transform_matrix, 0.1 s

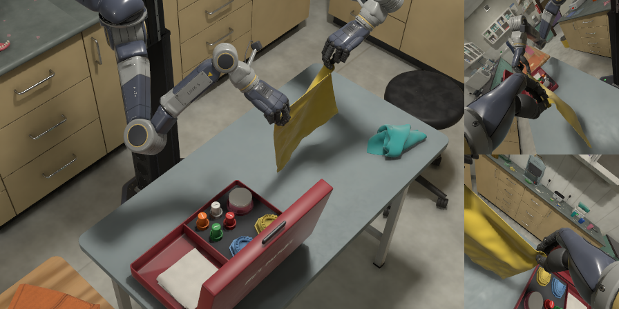R 514 -62 1114, 12 17 -98, 98 16 15, 0, tips 16 45 122, 24 55 125, 6 52 123, -10 43 56, -22 42 51. L 508 183 1158, -9 -19 -98, 25 95 -20, 0, tips 18 -44 122, 24 -57 125, 6 -56 125, -10 -43 56, -22 -42 51. Base. Camera 1255 -1076 2353, -45 50 -74, 74 67 0
right matrix: -0.181 0.976 0.117 0.514 0.972 0.160 0.173 -0.062 0.150 0.146 -0.978 1.114; gripper: 0.000; thumb: 0.016 0.045 0.122; index: 0.024 0.055 0.125; middle: 0.006 0.052 0.123; ring: -0.010 0.043 0.056; little: -0.022 0.042 0.051
left matrix: -0.964 0.250 -0.089 0.508 0.262 0.946 -0.188 0.183 0.037 -0.205 -0.978 1.158; gripper: 0.000; thumb: 0.018 -0.044 0.122; index: 0.024 -0.057 0.125; middle: 0.006 -0.056 0.125; ring: -0.010 -0.043 0.056; little: -0.022 -0.042 0.051
base: 0.000 0.000 0.000

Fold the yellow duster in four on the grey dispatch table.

right matrix: -0.158 0.978 0.137 0.520 0.983 0.142 0.118 -0.064 0.096 0.154 -0.983 1.118; thumb: 0.018 0.059 0.116; index: 0.022 0.046 0.122; middle: 0.005 0.046 0.120; ring: -0.010 0.044 0.056; little: -0.021 0.041 0.051
left matrix: -0.965 0.253 -0.076 0.517 0.263 0.948 -0.179 0.185 0.027 -0.193 -0.981 1.141; thumb: 0.018 -0.058 0.116; index: 0.022 -0.047 0.121; middle: 0.006 -0.048 0.121; ring: -0.010 -0.044 0.056; little: -0.021 -0.041 0.052
